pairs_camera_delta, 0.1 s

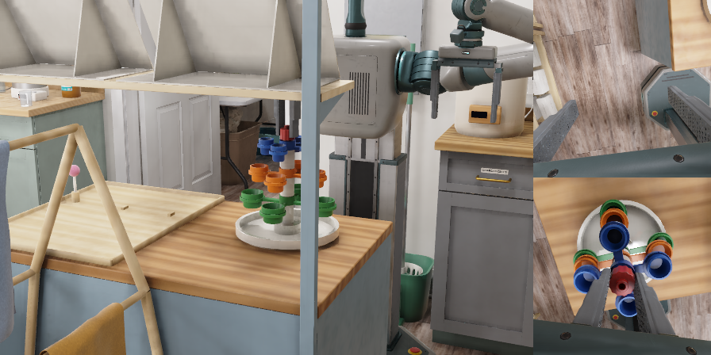R 50 -113 1796, 1 97 26, -72 -17 67, 33. L 475 -150 1784, 0 97 26, -91 -10 40, 128. Base. Camera 618, 0 -97 -26

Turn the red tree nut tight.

R: position x=+0 y=+0 z=+1 rotation rx=+0.2 ry=+33.3 rz=+8.9 grip=-10 | L: position x=+0 y=+0 z=+0 rotation rx=+0.0 ry=+0.0 rz=-0.1 | base forward=+0 left=+0 turn_left=+0.0
